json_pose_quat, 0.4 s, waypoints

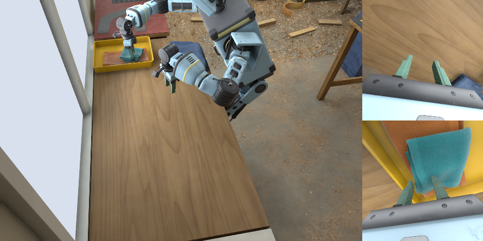R 609 -187 78, -11 1 -99, -19 -98 1, 44. L 443 330 215, 0 -1 -100, 33 -94 1, 50. Base. Camera 589 1409 1198, -12 -65 -75, -98 18 0
{"right": {"position": [0.609, -0.187, 0.078], "rotation": [0.000, -0.994, 0.098, 0.055], "gripper": 0.044}, "left": {"position": [0.443, 0.330, 0.215], "rotation": [0.003, 0.986, 0.166, -0.001], "gripper": 0.050}, "base": [0.000, 0.000, 0.000]}

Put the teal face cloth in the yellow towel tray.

{"right": {"position": [0.581, -0.180, 0.107], "rotation": [-0.002, -0.994, 0.097, -0.050]}, "base": [0.000, 0.000, -0.001]}
